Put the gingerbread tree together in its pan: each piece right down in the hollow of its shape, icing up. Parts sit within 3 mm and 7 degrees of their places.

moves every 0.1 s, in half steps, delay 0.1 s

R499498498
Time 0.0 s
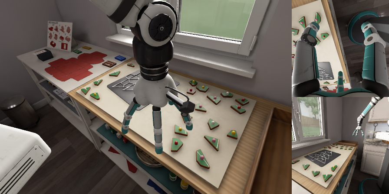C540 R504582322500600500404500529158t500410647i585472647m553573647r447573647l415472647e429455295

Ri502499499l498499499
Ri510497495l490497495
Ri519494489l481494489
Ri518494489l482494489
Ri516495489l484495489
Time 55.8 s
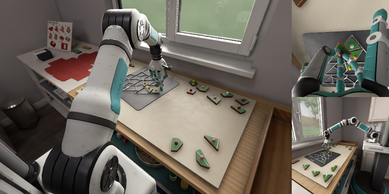C540 R513635453508600497405508530011t500486647i607465635m508511646r492511646l397467637e484532361

R472514559502520499500
R481516541502514499500
R490514523503508501500
R497510508
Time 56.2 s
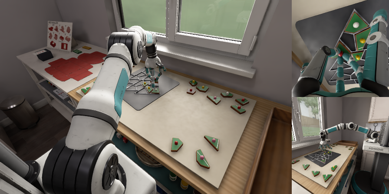C540 R507638465507600496410508544011t500486647i607465635m508511646r492511646l397467637e482549370

R500502500
hold
R501498497500500500500
hold
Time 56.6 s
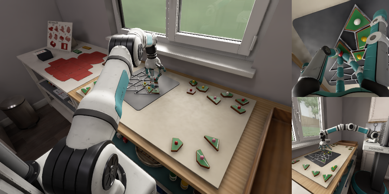C540 R507639466507600497411508544011t500486647i607465635m508511646r492511646l397467637e482551371

hold
Rm498497498l501500501
hold
hold
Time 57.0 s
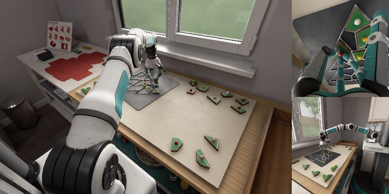C540 R507639466507600497411508544011t500486647i607465635m508511646r492511646l397467638e482552371

R501502497
R501508497499500498500
R501510497
R499508498
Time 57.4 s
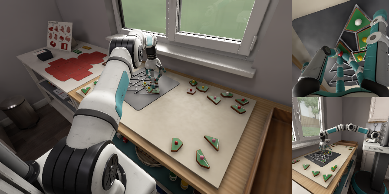C540 R507641466508600496411509544010t500486647i607465635m508511646r492511646l398467638e482553371

R500508496
R500508496
R501506497
R499506498
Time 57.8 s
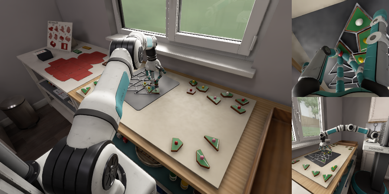C540 R507643466508600496411509544010t500486647i607465635m508511646r492511646l398467638e482554371

R499504498
R500502496
hold
hold
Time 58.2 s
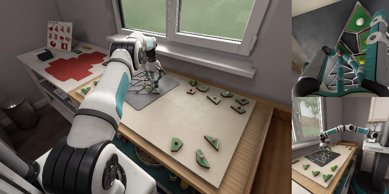C540 R507645466508600496411509544010t500486647i607465635m508511646r492511646l398467638e482555372

R499498498
hold
hold
hold
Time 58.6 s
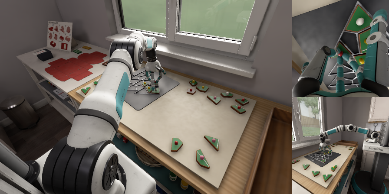C540 R507645466508600496411509544010t500486647i607465635m508511646r492510646l398467638e482555372

R501496497t500502499m499499499r501500499
Rt500501500m500500501r501500500
Rt500499500m500501500r499500500
Rt500499500m501501500r499500500
R500496496t500498500r499501500
